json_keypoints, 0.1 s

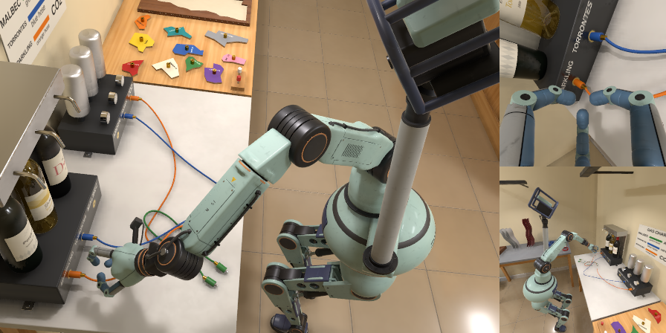R 511 516 868, 78 5 -62, -62 -2 -78, 22, tips 0 -20 132, 16 10 132, -16 9 132. Base. Camera 122 913 1831, 13 -65 -75, -94 -33 12
{"arm": {"points": [417.1, 509.2, 943.1, 523.8, 515.9, 884.7, 497.5, 515.2, 851.7], "thumb": [0.0, -19.6, 132.2], "index": [16.2, 9.7, 132.4], "middle": [-16.3, 9.3, 132.0]}, "base": [0.0, 0.0, 0.000]}

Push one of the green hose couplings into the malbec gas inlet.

{"arm": {"points": [402.1, 514.8, 945.6, 509.7, 506.4, 889.1, 484.2, 510.7, 855.7], "thumb": [0.0, -19.5, 132.2], "index": [16.1, 9.8, 132.4], "middle": [-16.3, 9.2, 132.1]}, "base": [0.1, 0.0, 0.000]}
